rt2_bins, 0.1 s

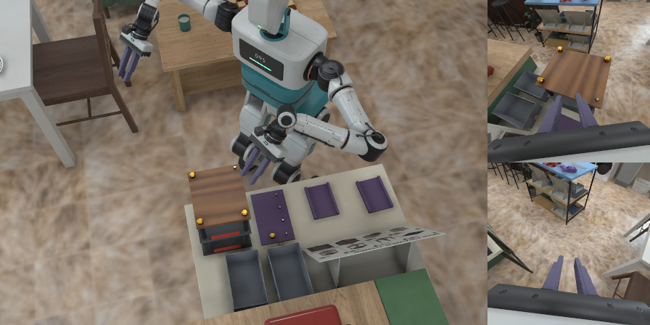R 473 -405 323, 64 -6 -77, -9 -100 0, 28. L 505 235 294, 62 -11 -77, -18 -98 0, 34. Base. Camera 1153 812 1819, -38 -35 -85, -64 77 -3

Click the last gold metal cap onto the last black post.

0 128 128 128 128 128 128 200 124 138 118 128 128 128 188 128 128 128
